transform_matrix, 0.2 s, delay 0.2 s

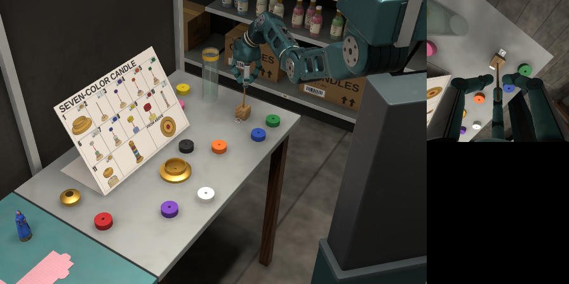R 665 84 152, -1 0 -100, -68 -73 1, 19, tips 0 -18 151, 16 9 151, -16 9 151. Base. Camera -740 526 1114, 74 -18 -64, -22 -98 1
matrix: 0.730 -0.683 -0.005 0.665 -0.683 -0.730 -0.003 0.084 -0.002 0.006 -1.000 0.152; gripper: 0.019; thumb: 0.000 -0.018 0.151; index: 0.016 0.009 0.151; middle: -0.016 0.009 0.151
base: 0.000 0.000 0.000

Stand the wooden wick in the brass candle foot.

matrix: 0.730 -0.683 0.000 0.666 -0.683 -0.730 -0.002 0.083 0.002 0.002 -1.000 0.118; gripper: 0.015; thumb: 0.000 -0.016 0.151; index: 0.013 0.008 0.151; middle: -0.013 0.008 0.151
